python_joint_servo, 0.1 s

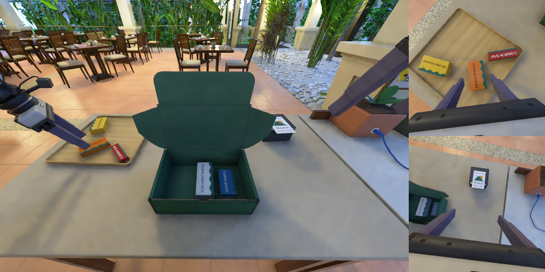R joints 119 58 -73 105 -77 109 41, 438 -279 274, 35 6 -93, 18 -98 0, 128. L joints 100 83 -91 81 -77 84 -40, 470 518 62, 26 -21 -94, -63 -78 1, 78. Torso joints 203. Base. Head 8 40. Camera 154 12 402, 76 11 -64, 14 -99 0
right.servo_j([2.069, 1.012, -1.270, 1.832, -1.340, 1.904, 0.714])
right.gripper.move(0.128)
left.servo_j([1.748, 1.446, -1.586, 1.422, -1.349, 1.472, -0.693])
left.gripper.move(0.078)
torso.move(0.203)
base.move(0.000, 0.000, 0.000)
head.move(0.140, 0.697)

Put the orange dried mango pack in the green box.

left.servo_j([1.697, 1.436, -1.605, 1.428, -1.344, 1.398, -0.694])
